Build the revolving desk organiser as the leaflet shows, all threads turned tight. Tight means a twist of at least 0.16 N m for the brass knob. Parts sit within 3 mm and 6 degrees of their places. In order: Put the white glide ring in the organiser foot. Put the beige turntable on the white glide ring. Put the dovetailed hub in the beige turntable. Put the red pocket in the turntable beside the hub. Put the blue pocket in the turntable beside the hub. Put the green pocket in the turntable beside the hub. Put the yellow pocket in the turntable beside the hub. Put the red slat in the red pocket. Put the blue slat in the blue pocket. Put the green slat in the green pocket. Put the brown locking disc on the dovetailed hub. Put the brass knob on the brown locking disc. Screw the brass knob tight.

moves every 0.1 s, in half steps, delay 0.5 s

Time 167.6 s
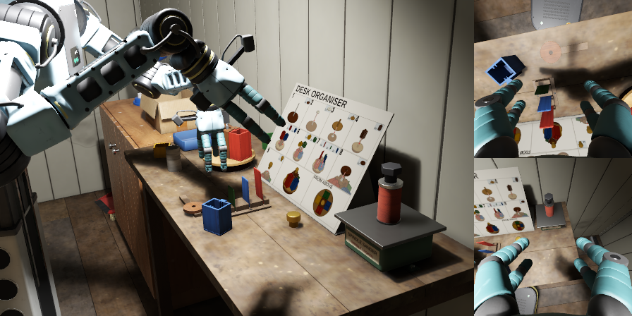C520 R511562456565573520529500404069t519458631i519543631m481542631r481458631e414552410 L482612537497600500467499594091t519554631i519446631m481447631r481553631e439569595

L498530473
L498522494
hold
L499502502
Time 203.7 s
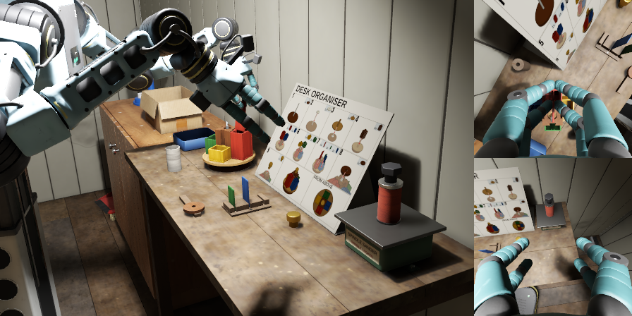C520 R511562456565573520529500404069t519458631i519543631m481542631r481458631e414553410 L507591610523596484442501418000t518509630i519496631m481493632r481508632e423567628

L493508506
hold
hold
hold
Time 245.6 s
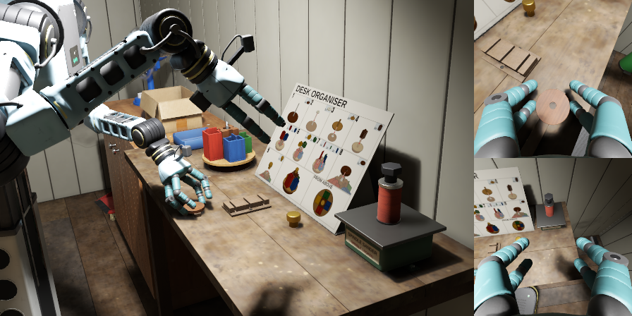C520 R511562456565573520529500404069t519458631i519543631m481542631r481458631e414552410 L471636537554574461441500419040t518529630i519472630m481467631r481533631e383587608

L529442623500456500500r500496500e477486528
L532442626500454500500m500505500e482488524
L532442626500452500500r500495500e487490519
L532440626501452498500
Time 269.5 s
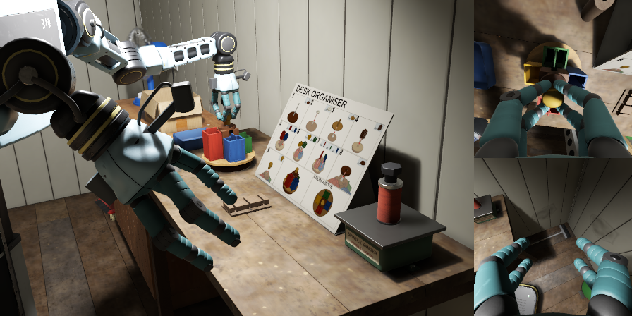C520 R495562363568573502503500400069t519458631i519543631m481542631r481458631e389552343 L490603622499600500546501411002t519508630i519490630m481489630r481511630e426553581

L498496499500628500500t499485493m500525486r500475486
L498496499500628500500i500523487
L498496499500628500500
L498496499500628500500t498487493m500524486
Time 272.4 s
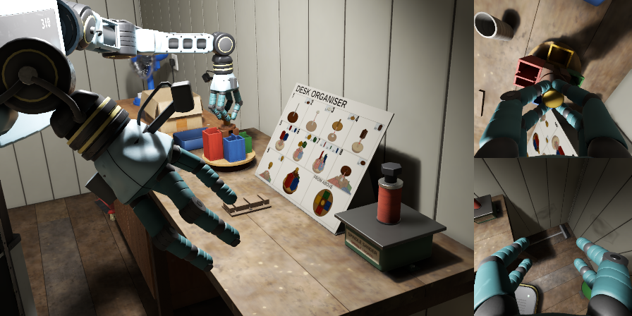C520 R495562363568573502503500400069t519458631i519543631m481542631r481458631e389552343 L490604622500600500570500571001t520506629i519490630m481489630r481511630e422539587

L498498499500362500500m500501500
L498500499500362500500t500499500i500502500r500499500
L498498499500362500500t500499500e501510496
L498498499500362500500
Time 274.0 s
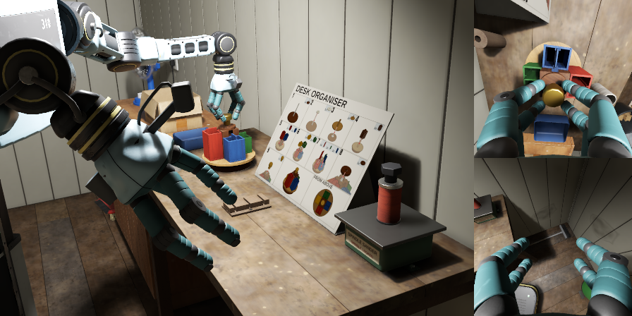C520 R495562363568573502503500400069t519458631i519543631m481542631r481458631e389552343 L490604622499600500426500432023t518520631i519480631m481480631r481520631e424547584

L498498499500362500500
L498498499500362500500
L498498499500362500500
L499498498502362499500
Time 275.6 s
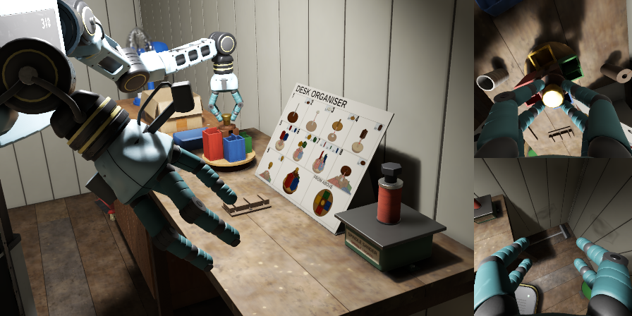C520 R495562363568573502503500400069t519458631i519543631m481542631r481458631e389552343 L490603622500600500600500501023t518520631i519480631m481480631r481520631e428557578

L498500501500614500500t500499500i500502499m500502499r500498499
L498500501500624500500t500493497i500514494m500513494r500486494
L498500501500626500500t500486493i500525487m500524488r500475487
L498498499500628500500t500481490i500531482m500530482r500469482e490476516
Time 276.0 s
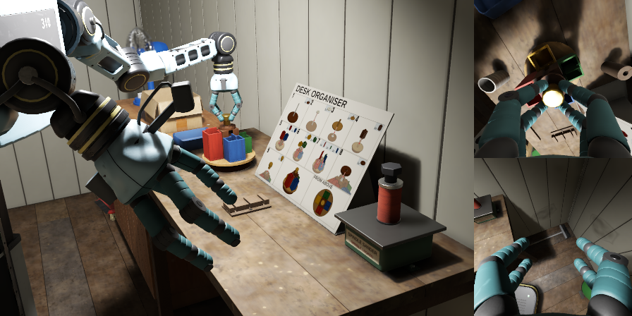C520 R495562363568573502503500400069t519458631i519543631m481542631r481458631e389552343 L490603622500600500599500489012t518514631i519486631m481486631r481514631e428557578

L499498498500628500500t500483491i500528483m500528483
L499498498500628500500t499484492i500528483m500527484
L499498498500628500500m500527484
L498498499500626500500
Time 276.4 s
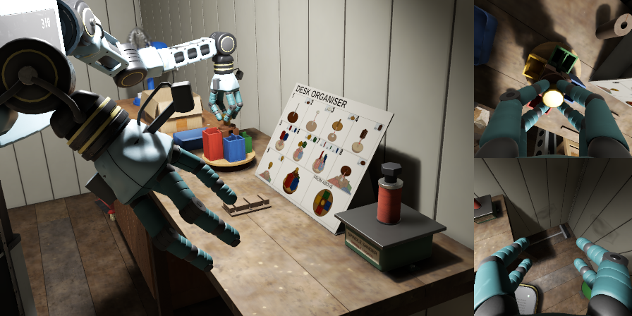C520 R495562363568573502503500400069t519458631i519543631m481542631r481458631e389552343 L490604622499600500568500426006t519511630i519489630m481489630r481512631e426554581

L498498499498626501500
L498498499498628501500
L498498499498628501500
L498498499500628500500
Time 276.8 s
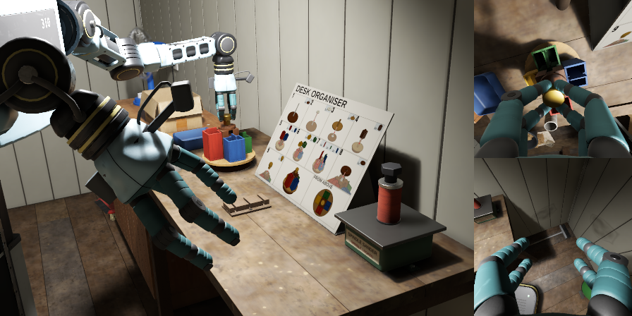C520 R495562363568573502503500400069t519458631i519543631m481542631r481458631e389552343 L490604622499600500506500400002t520509629i519490630m481491630r481511630e425551582

L497498497500626500500
L498498499500626500500
L498498499500628500500e496480507
L496498499500628500500
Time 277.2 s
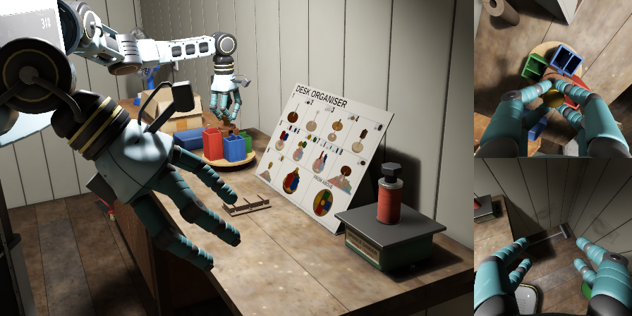C520 R495562363568573502503500400069t519458631i519543631m481542631r481458631e389552343 L490604622499600500434500425002t520509629i519490630m481492630r481510630e424548584

L496498499500628500500
L496498499500626500500
L496498499500628500500
L496498499500628500500
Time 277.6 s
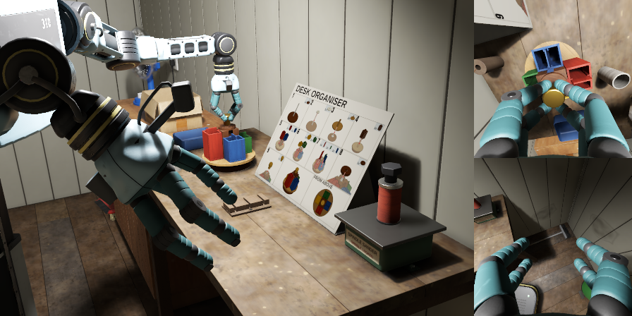C520 R495562363568573502503500400069t519458631i519543631m481542631r481458631e389552343 L490604622500600501400500492002t520509629i519490630m481492630r481510630e423545585

L496498501500628500500
L496498501501626502500
L498498501500626500500
L498498501500628500500
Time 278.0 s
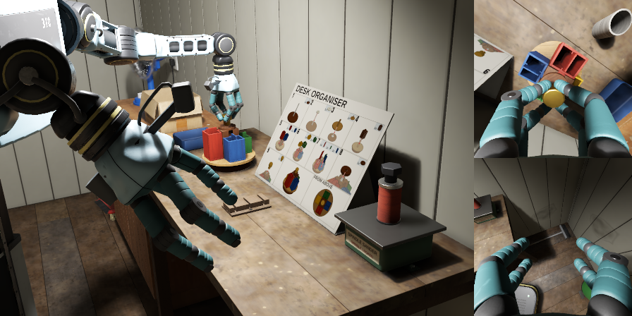C520 R495562363568573502503500400069t519458631i519543631m481542631r481458631e389552343 L490604622501600501430500572002t520509629i519490630m481492630r481510630e422542586

L498498501500628500500
L498498501502620499500
L498498501502584499500
hold
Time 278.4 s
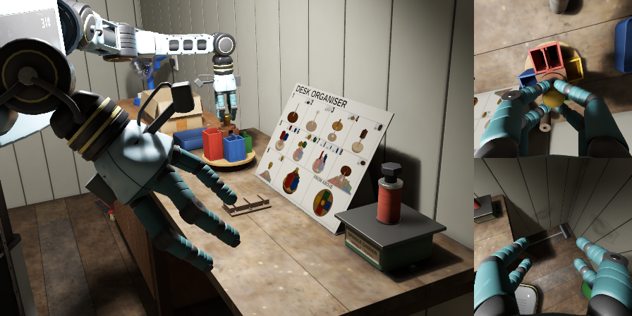C520 R495562363568573502503500400069t519458631i519543631m481542631r481458631e389552343 L490604622500600500491500600002t520509629i519490630m481492630r481510630e422541587

L499498502500514500500
hold
hold
hold
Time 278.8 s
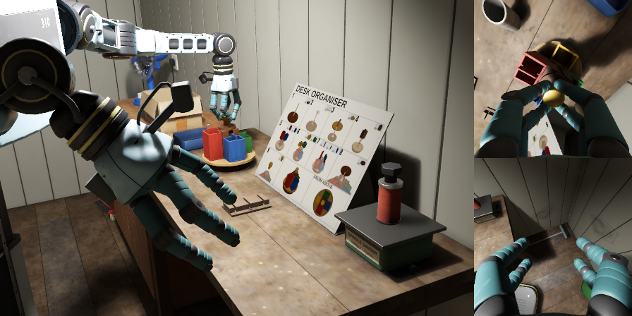C520 R495562363568573502503500400069t519458631i519543631m481542631r481458631e389552343 L490604622500600500565500576002t520509629i519490630m481492630r481510630e422539587

Lm500526484
L498498501502490499500t499491495i500520489m500518489r500480489e497490503
L498498501502450499500t499502500i500504497m500502498r500496497
L498498501500406500500t499510502i500491501m500490501r500508501
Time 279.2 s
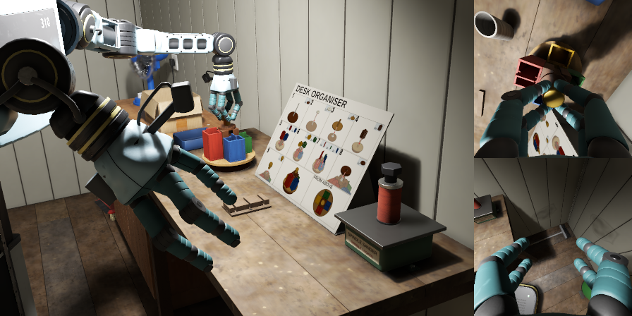C520 R495562363568573502503500400069t519458631i519543631m481542631r481458631e389552343 L490604622500600499570500571002t520509629i519490630m481492630r481510630e423539587

L498498501500376500500t499511502i500490501m500488501r500510501
L498498501500366500500t499511502i500489501m500488501r500511501
L498498501500364500500t499505501r500508501
L498498499500364500500t499501500i500498500m500498500r500502500
L498498499500362500500t500499500i500501500
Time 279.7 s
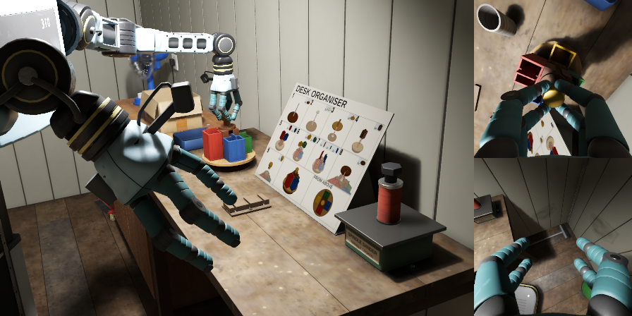C520 R495562363568573502503500400069t519458631i519543631m481542631r481458631e389552343 L490604622500600500551500586007t520512629i519488630m481489630r481512630e422538587

L498498499500362500500
L498498499500362500500t500499500m500501500
L498498499500364500500r500499500
L498500499502364499500e501510498
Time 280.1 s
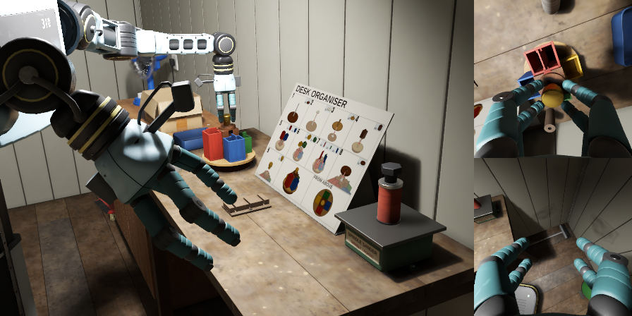C520 R495562363568573502503500400069t519458631i519543631m481542631r481458631e389552343 L490604622500600500481500598027t519522631i519478631m481478631r481522631e422540587

L498498499502364499500
L498498499500364500500
L498498499500364500500
L498498499500364500500
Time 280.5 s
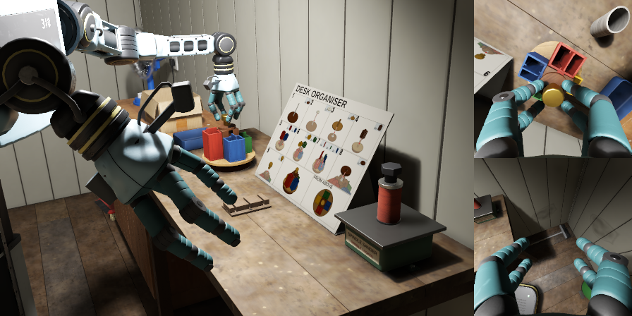C520 R495562363568573502503500400069t519458631i519543631m481542631r481458631e389552343 L490604622500600500414500551024t519521631i519480631m481479631r481521631e423542586

L498498499500362500500
L498498499500362500500
L498498499502364499500
L498500499502364499500e504514493
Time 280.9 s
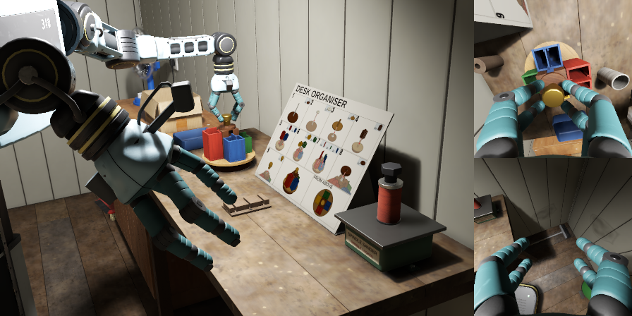C520 R495562363568573502503500400069t519458631i519543631m481542631r481458631e389552343 L490604622499600500404499471024t518520631i519480631m481479631r481520631e423544585

L498500499502364499500
L498498499500364500500
L498498499500364500500
L498498499500364500500
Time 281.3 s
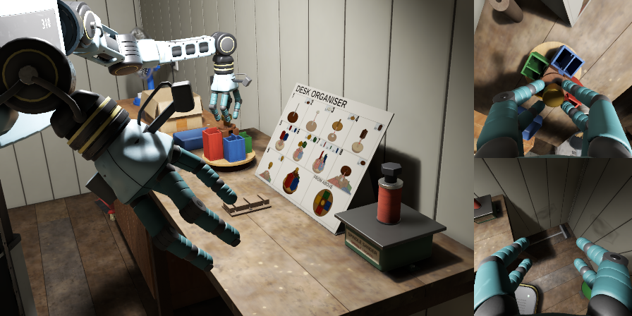C520 R495562363568573502503500400069t519458631i519543631m481542631r481458631e389552343 L490604622499600500458499409024t518520631i519480631m481479631r481520631e424548584

L499498498502364499500
L498498499502364499500
L498500499500370500500e509518489
L498500499500410500500
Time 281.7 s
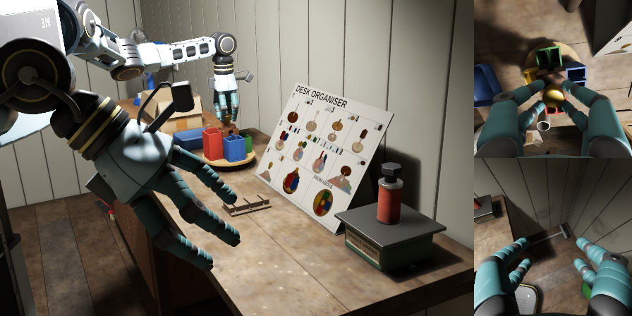C520 R495562363568573502503500400069t519458631i519543631m481542631r481458631e389552343 L490604622499600499548499412024t518520631i519480631m481479631r481520631e425552582

L498498499500454500500
L498498499
hold
hold
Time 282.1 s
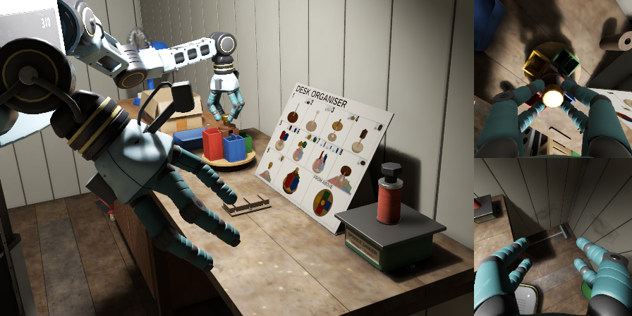C520 R495562363568573502503500400069t519458631i519543631m481542631r481458631e389552343 L490604622500600499597500476024t518520631i519480631m481479631r481520631e427556579

Lt500495500i500505500m500504500r500496500
L498498499500502500500
L498498499500506500500r500496500
L498498499500516500500t500495500i500505500m500504500r500496500
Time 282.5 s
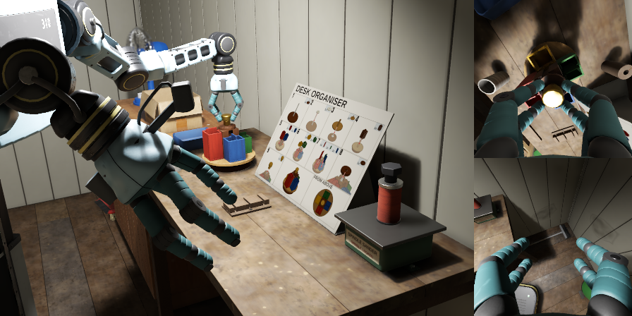C520 R495562363568573502503500400069t519458631i519543631m481542631r481458631e389552343 L490604622500600499600500496024t518520631i519480631m481479631r481520631e427556579

L498498499500554500500t500495500i500505500m500504500r500496500
L498498501500594500500t500498500r500496500
L498498499500622500500t500502500i500499500m500501500r500498500
L498500499500632500500t500493497i500511495m500510496r500488495
L498500499500634500500t500485493i500522489m500521490r500477489
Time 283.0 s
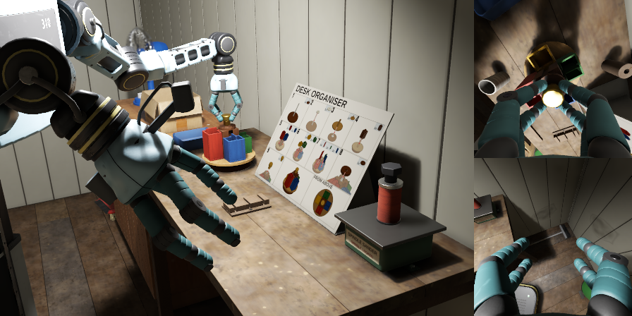C520 R495562363568573502503500400069t519458631i519543631m481542631r481458631e389552343 L490604622500600499600500493015t518516631i519484631m481483631r481516631e427556579

L498500499500636500500t500479489i500531482m500528484r500471483
L498498501499636498500t500482491
L498498499499636498500t499483491m500525485r500473484e489476514
L498496499499636498500
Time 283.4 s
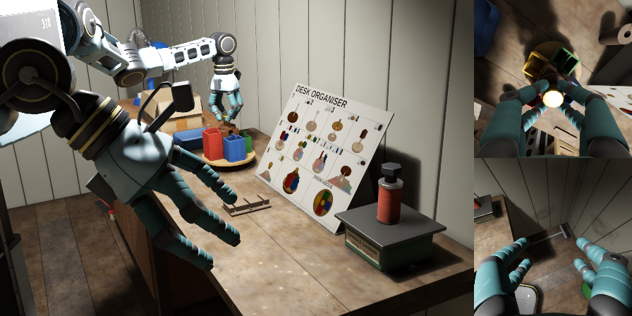C520 R495562363568573502503500400069t519458631i519543631m481542631r481458631e389552343 L490604622499600499575500433011t519513631i519486631m481486630r481514631e426553581

L498496499500636500500
L498496499500636500500
L498496499500636500500
L498496499500636500500
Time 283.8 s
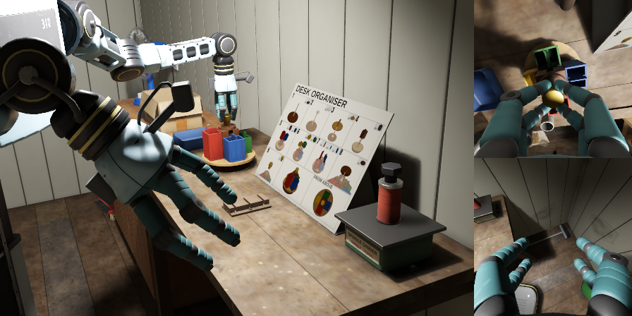C520 R495562363568573502503500400069t519458631i519543631m481542631r481458631e389552343 L490604622499600500512500401002t520508629i519490630m481490629r481510629e425551582

L498496499500636500500
L498496499500636500500
L498498499500636500500
L498498499500636500500
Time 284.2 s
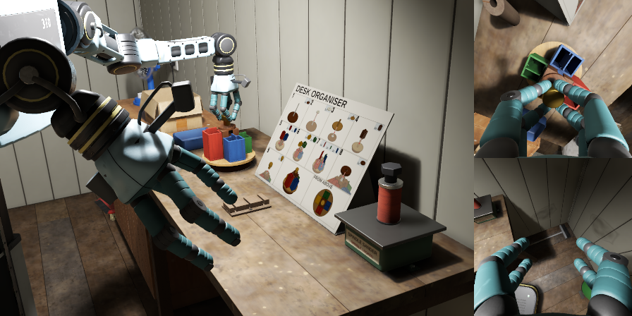C520 R495562363568573502503500400069t519458631i519543631m481542631r481458631e389552343 L490604622500600500427500432002t520508629i519490630m481491629r481510629e423547584

L498496499500636500500
L498498499500636500500
L498498499500636500500e500480506
L498496499500636500500
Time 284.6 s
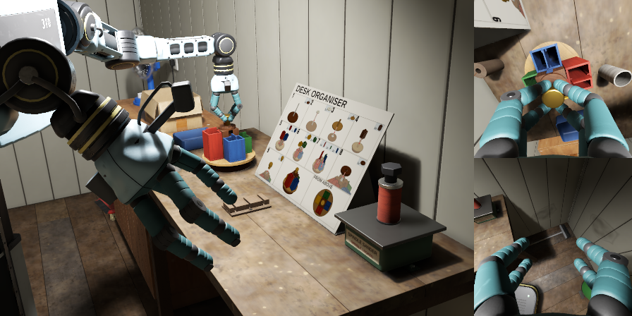C520 R495562363568573502503500400069t519458631i519543631m481542631r481458631e389552343 L490604622500600501400500498002t520508629i519490630m481491629r481510629e423545585

L498498499500636500500
L498498501500636500500
L498498501502636499500
L498498501502636499500
